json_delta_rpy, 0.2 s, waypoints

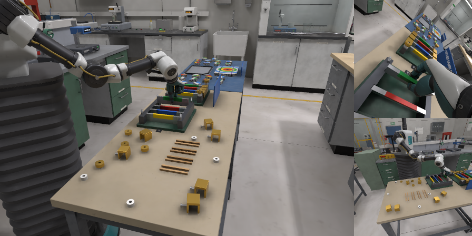R 629 -110 923, 0 2 -100, 72 70 2, 5, tips 15 35 124, 23 55 126, 7 55 125, -10 43 56, -22 42 51. Base. Camera 90 -1168 1381, 42 80 -43, 88 -47 -1

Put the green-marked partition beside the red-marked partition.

{"arm": {"position": {"x": 0.1, "y": 0.0, "z": -2.8}, "grip": 0.00, "thumb": {"thumb_x": 2.1, "thumb_y": 18.7, "thumb_z": -6.8}, "index": {"index_x": -2.3, "index_y": -10.8, "index_z": -4.2}, "middle": {"middle_x": -1.2, "middle_y": -8.6, "middle_z": -3.9}, "ring": {"ring_x": -0.1, "ring_y": 0.3, "ring_z": -0.1}, "little": {"little_x": 0.4, "little_y": 0.0, "little_z": -0.1}}, "base": {"forward": 0.1, "left": 0.2, "turn_left": 0.0}}
